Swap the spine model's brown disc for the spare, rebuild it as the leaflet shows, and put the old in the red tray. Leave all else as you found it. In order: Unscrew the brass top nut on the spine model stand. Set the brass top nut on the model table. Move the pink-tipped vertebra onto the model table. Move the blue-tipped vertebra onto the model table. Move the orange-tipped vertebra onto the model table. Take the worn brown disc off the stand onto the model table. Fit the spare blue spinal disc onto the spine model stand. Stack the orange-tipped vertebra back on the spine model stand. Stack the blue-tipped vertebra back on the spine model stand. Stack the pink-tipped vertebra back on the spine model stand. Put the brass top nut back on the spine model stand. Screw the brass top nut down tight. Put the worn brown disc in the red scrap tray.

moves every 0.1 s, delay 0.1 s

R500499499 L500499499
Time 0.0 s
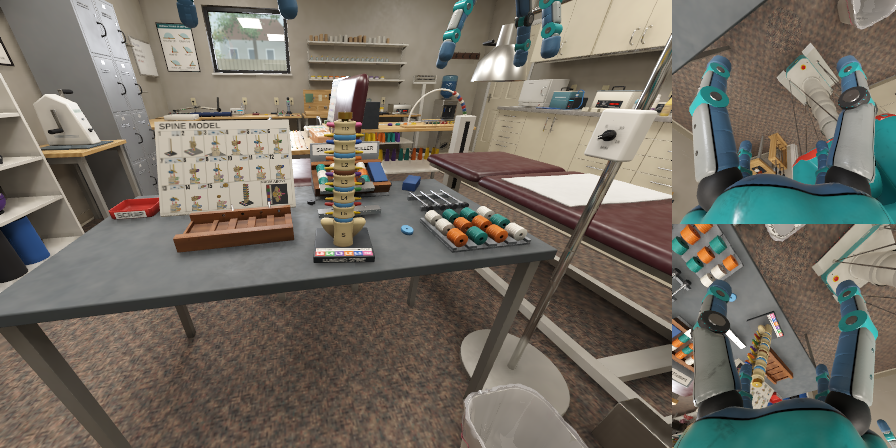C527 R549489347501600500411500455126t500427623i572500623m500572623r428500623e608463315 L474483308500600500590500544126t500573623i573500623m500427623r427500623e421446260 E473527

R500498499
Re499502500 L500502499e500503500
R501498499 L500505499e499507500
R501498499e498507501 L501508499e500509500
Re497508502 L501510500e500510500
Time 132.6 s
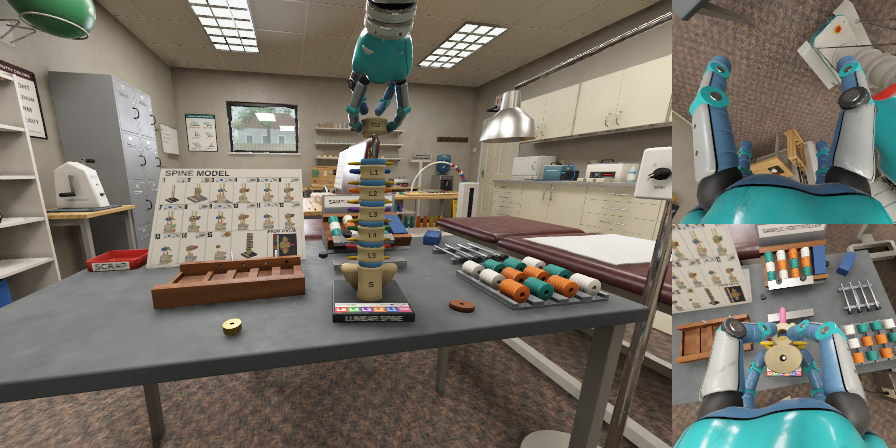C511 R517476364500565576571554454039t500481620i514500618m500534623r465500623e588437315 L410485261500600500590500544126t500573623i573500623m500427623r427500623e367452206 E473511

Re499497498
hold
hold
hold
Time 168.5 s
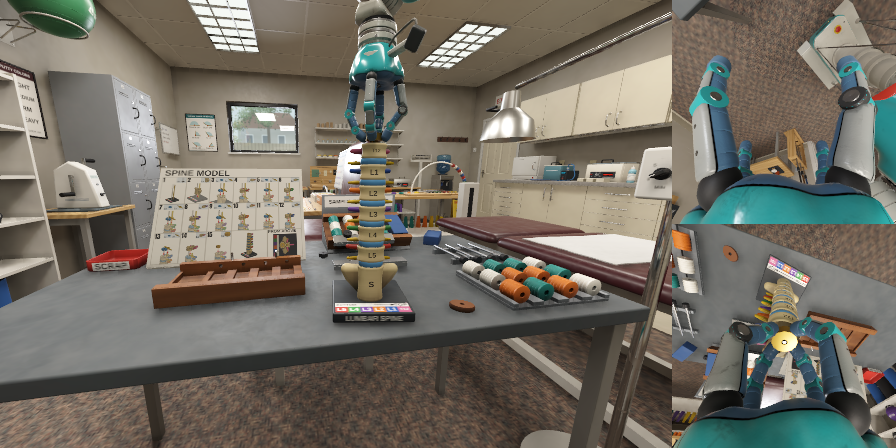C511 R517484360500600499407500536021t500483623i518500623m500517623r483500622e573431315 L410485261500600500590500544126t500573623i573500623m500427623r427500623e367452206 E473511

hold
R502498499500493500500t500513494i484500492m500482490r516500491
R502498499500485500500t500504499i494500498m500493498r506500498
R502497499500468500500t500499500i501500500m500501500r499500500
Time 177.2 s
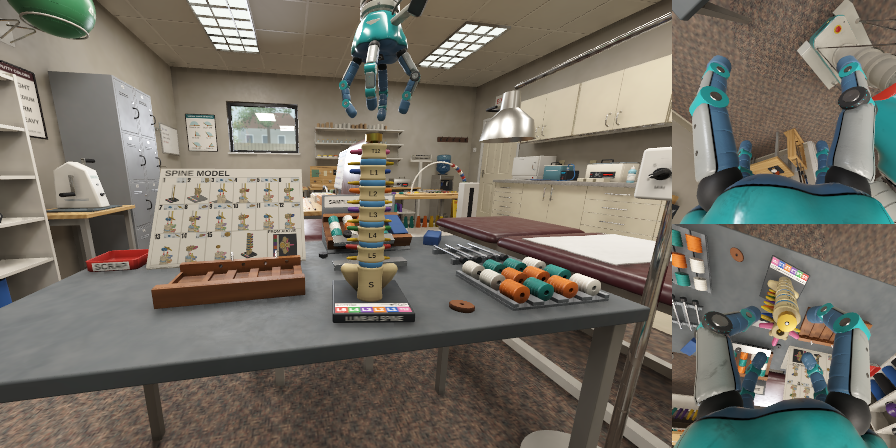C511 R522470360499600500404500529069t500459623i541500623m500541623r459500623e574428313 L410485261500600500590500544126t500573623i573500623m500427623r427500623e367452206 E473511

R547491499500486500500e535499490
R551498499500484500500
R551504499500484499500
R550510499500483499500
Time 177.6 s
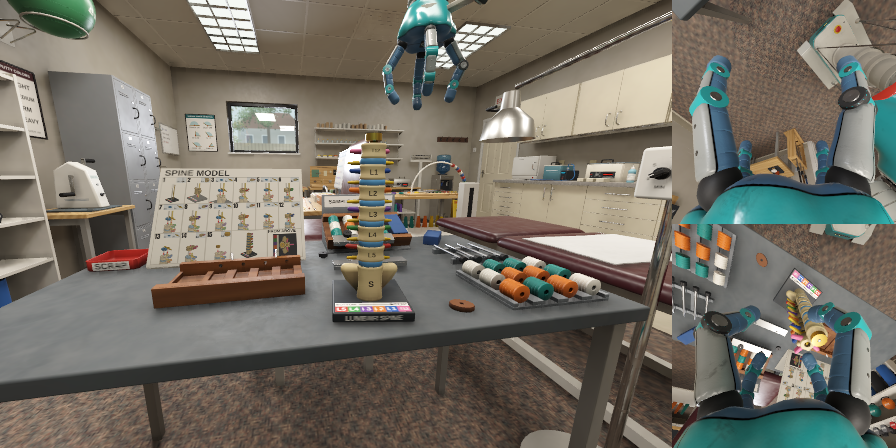C511 R541470360500600500400500509069t500458623i541500623m500541623r459500623e590430309 L410485261500600500590500544126t500573623i573500623m500427623r427500623e367452206 E473511

R542522498500484500500
R532534499500485500500
R520543500500488500500
R511549500500490500500
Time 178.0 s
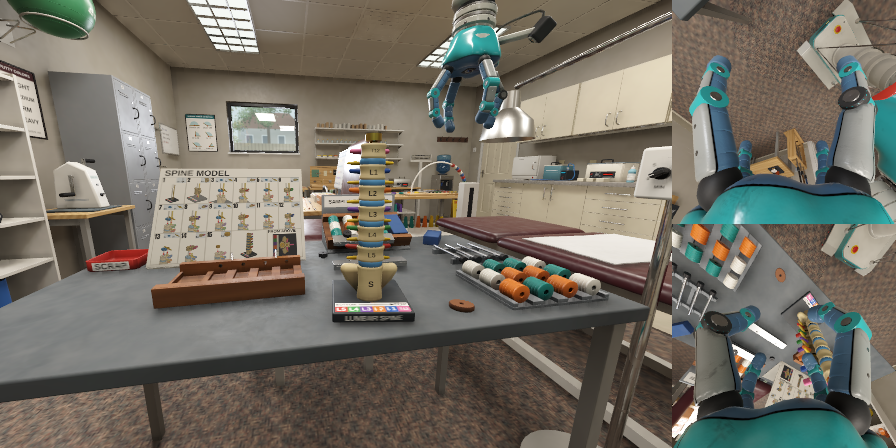C511 R555484359499600500401499487069t500458623i541500623m500541623r459500623e604438307 L410485261500600500590500544126t500573623i573500623m500427623r427500623e367452206 E473511

R506550499500491500500
R505550499500491500500e507512502
R505549499500492500500e504511503
R505549499500492500500e502512505
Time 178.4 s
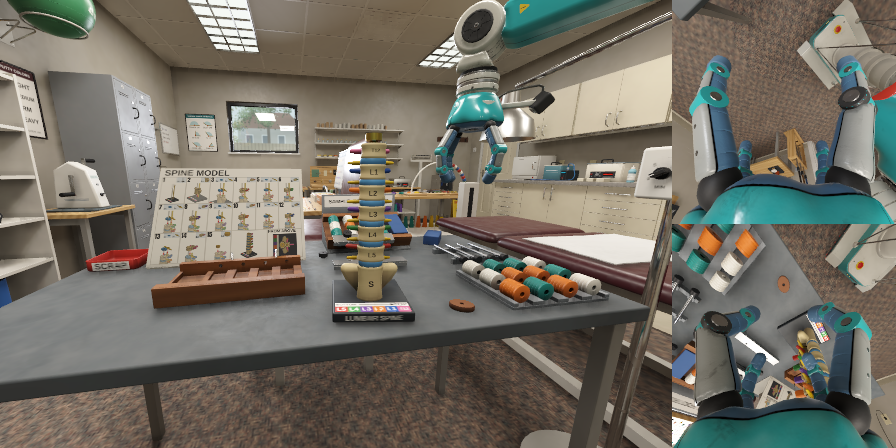C511 R558509359500600499404499472069t500458623i541500623m500541623r459500623e607443308 L410485261500600500590500544126t500573623i573500623m500427623r427500623e367452206 E473511

R506551499500491500500e501513506
R505550499500491500500
R504549499500492500500
R504548499501492500500
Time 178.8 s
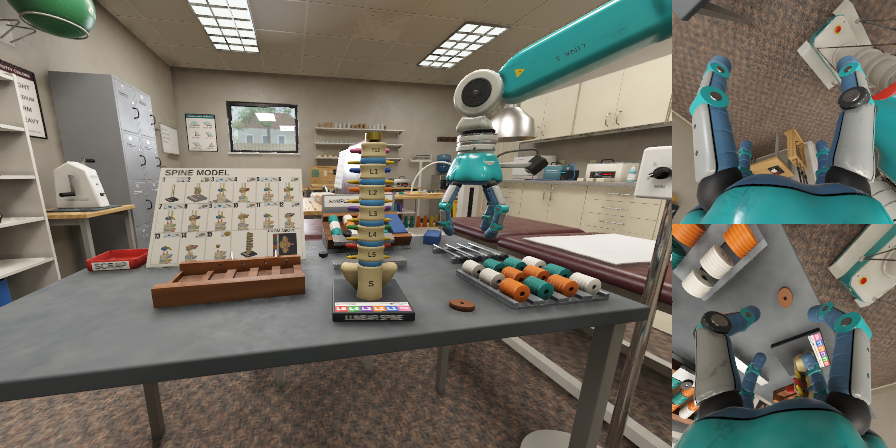C511 R560529359500600499408500462069t500458623i541500623m500541623r459500623e606449311 L410484261500600500590500544126t500573623i573500623m500427623r427500623e367452206 E473511

R503546499501494501500
R502541499500496501500
R501531499
R501520500
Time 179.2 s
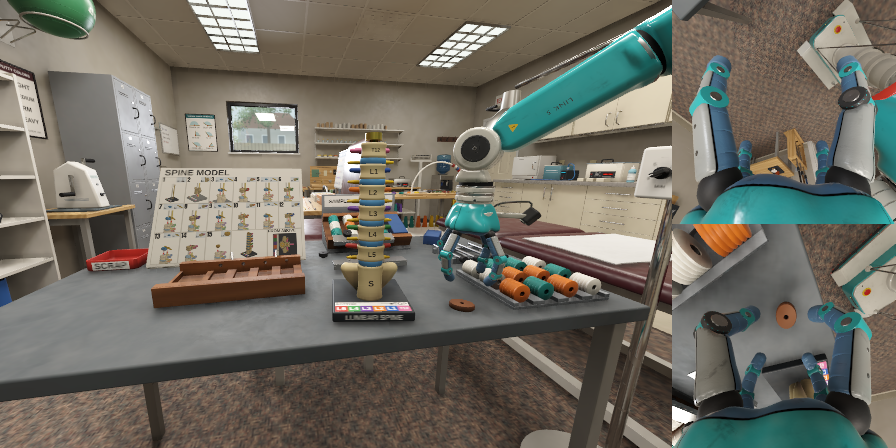C511 R561548359500600499410499456069t500458623i541500623m500541623r459500623e604455315 L410484261500600500590500544126t500573623i573500623m500427623r427500623e367452206 E473511

R501509499
R500502499
hold
hold
hold
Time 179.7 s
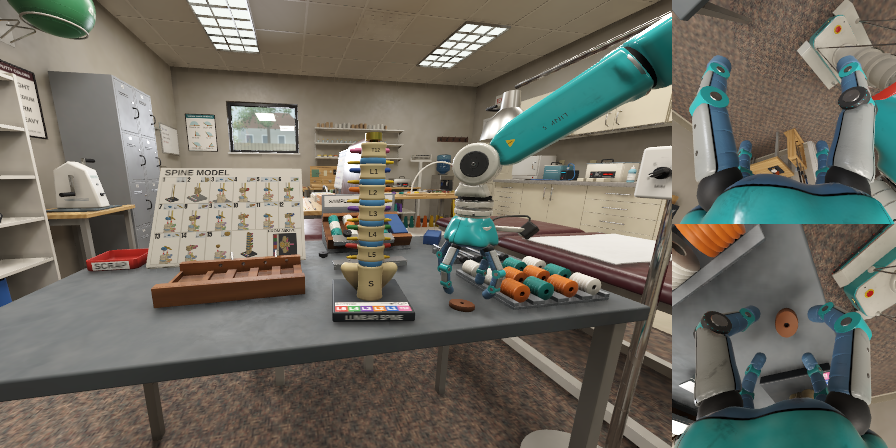C511 R561550359499600499410499456069t500458623i541500623m500541623r459500623e603457316 L410484261500600500590500544126t500573623i573500623m500427623r427500623e367452206 E473511

hold
R500504498500499500500t500505500i495500500m500495500r505500500
R499511497e494501504
R499517497501499499500t500505500i495500500r505500500
R499518498501499499500r502500500
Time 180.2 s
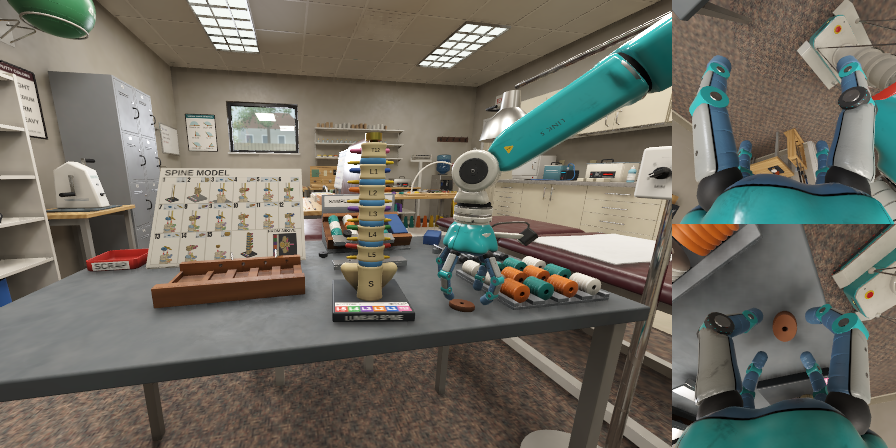C511 R560555358500600500411500454060t500463623i537500623m500537623r463500623e601458318 L410485261500600500590500544126t500573623i573500623m500427623r427500623e367452206 E473511

R500516498500499500500t500507498i490500498m500490498r510500498
R501510499t500503500i496500500m500497500r504500500
R500504499t500509498i488500497m500488498r512500497
Rt500498501i503500501m500503501r497500501
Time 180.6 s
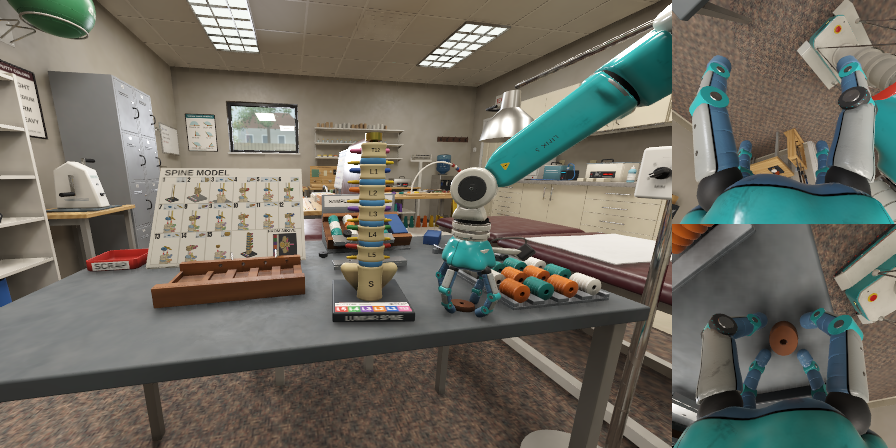C511 R560559358500600500411500454046t500470622i529500622m500529622r472500622e600460319 L410485261500600500590500544126t500573623i573500623m500427623r427500623e367452206 E473511

Ri505500501r495500501
Rt500494501i507500502m500508502r493500502
Rt500494501i506500502m500507502 E502501
Rm500506502r496500501 E516504
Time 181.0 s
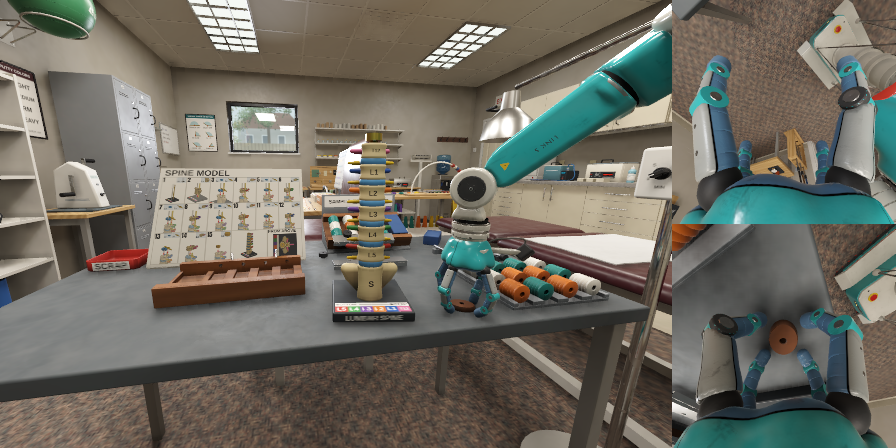C511 R560559358500600500411500454054t500465623i532500622m500533623r467500623e600460319 L410485261500600500590500543126t500573623i573500623m500427623r427500623e367452206 E473511

Rt500499500i505500501m500506501 E543509
Rt500501500i506500501m500506501 E577516
Rm500506501r497500500 E608522
E632527
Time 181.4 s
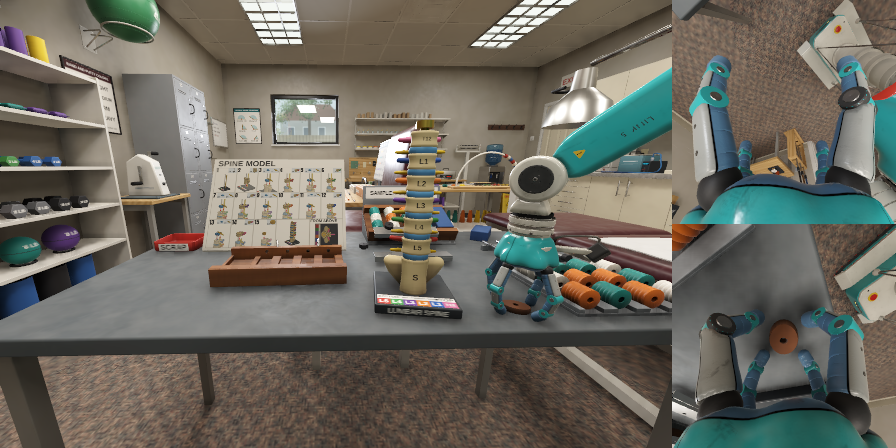C514 R593558337500600500402500480057t500464623i534500623m500535623r465500623e621458289 L422483283500600500598500518126t500573623i573500623m500427623r427500623e366451242 E489514

Rt500501500i505500501 E642529
E641529
E626526
Ri505500502r500500501 E600520
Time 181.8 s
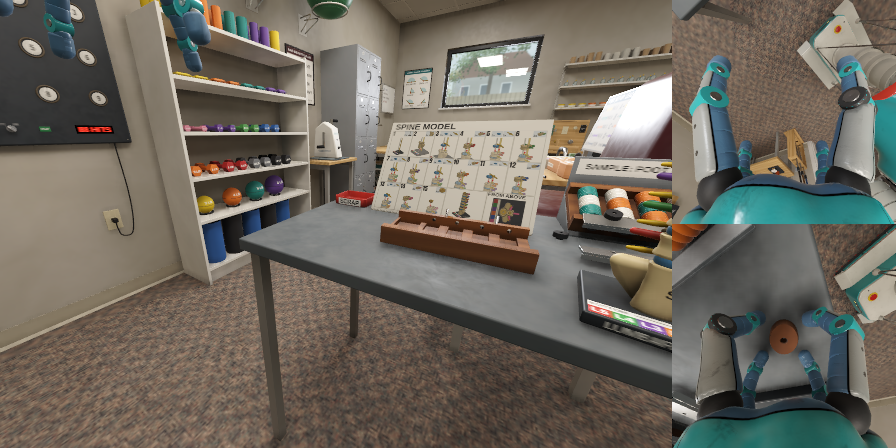C522 R639555264500600500408500539056t500465623i534500623m500535623r464500623e635456209 L468480317500600500591500459126t500573623i573500623m500427623r427500623e399448315 E523521

E564513
Rr501500501
Ri506500501m500503501r501500500
hold
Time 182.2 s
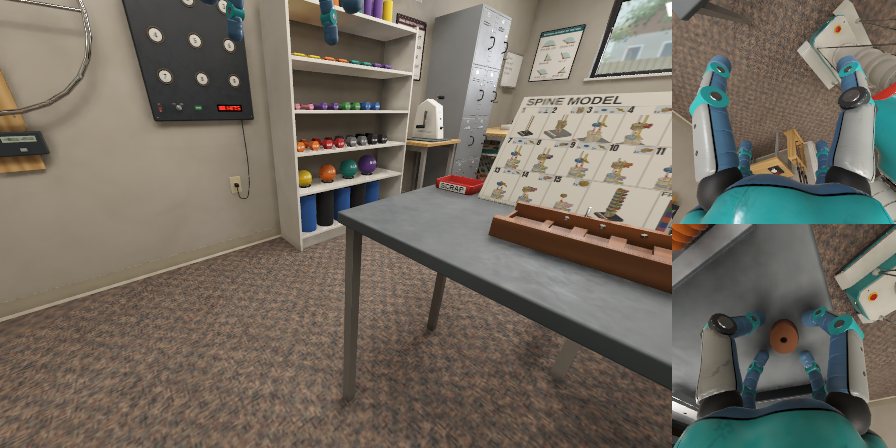C524 R644553233500600500418500558058t500465623i534500623m500537623r464500624e628454180 L489479321500600500580500440126t500573623i573500623m500427623r427500623e420447334 E536524

Rm500501501
Rr501500500
Rm500501501
Rt500502500i502500501m500499501r503500500
R500501498t500505500i496500500m500495500r506500500
R500500498t500505500i495500500m500494500
